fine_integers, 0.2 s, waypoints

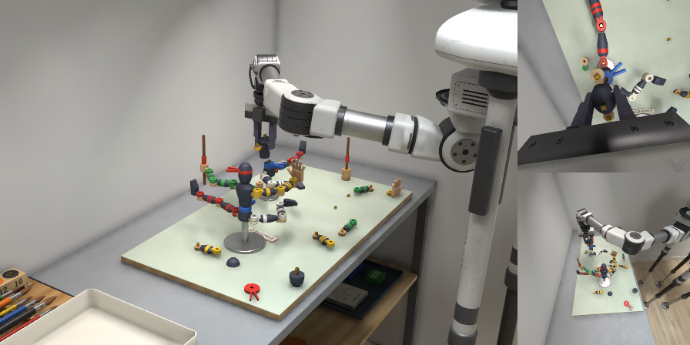R 839 -56 190, 0 1 -100, -99 -12 0, 35. Base. Camera -317 1373 866, 59 -71 -38, -77 -64 1
83921,-5630,19001,-23454,20842,92,3508,0,0,0

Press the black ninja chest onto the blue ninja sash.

83438,-6333,18701,-23457,20848,88,0,-9,16,1
